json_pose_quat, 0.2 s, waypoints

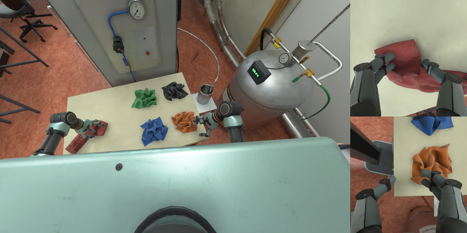R 321 -155 892, -5 42 -90, 96 25 7, 55, tips 0 -36 145, 12 35 147, -12 36 147. L 376 491 808, 7 -4 -100, -84 53 -7, 59, tips 0 39 145, 12 -38 147, -12 -38 146. Base. Head -4 66. Camera 111 -3 1560, 41 -3 -91, -7 -100 0
{"right": {"position": [0.321, -0.155, 0.892], "rotation": [0.150, -0.590, -0.777, -0.159], "gripper": 0.055, "thumb": [0.000, -0.036, 0.145], "index": [0.012, 0.035, 0.147], "middle": [-0.012, 0.036, 0.147]}, "left": {"position": [0.376, 0.491, 0.808], "rotation": [0.020, -0.483, 0.875, -0.032], "gripper": 0.059, "thumb": [0.000, 0.039, 0.145], "index": [0.012, -0.038, 0.147], "middle": [-0.012, -0.038, 0.146]}, "base": [0.000, 0.000, 0.000], "head": [-0.068, 1.151]}

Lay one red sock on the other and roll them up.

{"right": {"index": [0.012, 0.036, 0.147], "middle": [-0.012, 0.035, 0.147]}, "left": {"position": [0.378, 0.490, 0.808], "rotation": [0.021, -0.483, 0.874, -0.038], "gripper": 0.036, "thumb": [0.000, 0.027, 0.145], "index": [0.012, -0.026, 0.147], "middle": [-0.012, -0.026, 0.146]}}
